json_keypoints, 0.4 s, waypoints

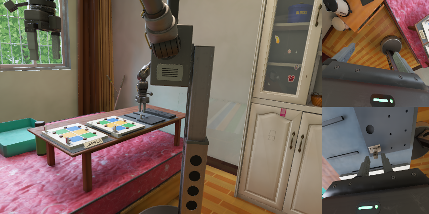R 250 -530 878, 0 0 -100, -81 59 0, 32. L 420 506 1311, 0 0 -100, 0 -100 0, 110. Base. Camera 45 1178 1337, 3 -97 -24, -100 -4 5
{"right": {"points": [249.5, -529.8, 998.2, 271.1, -545.1, 878.3, 228.8, -514.3, 878.2]}, "left": {"points": [420.4, 506.2, 1431.3, 420.4, 441.2, 1311.3, 420.4, 571.2, 1311.3]}, "base": [0.0, 0.0, 0.000]}

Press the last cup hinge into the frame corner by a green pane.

{"right": {"points": [250.5, -529.8, 984.8, 272.2, -545.0, 864.8, 229.8, -514.2, 864.7]}, "left": {"points": [420.2, 506.3, 1431.3, 420.3, 441.3, 1311.3, 420.2, 571.3, 1311.3]}}
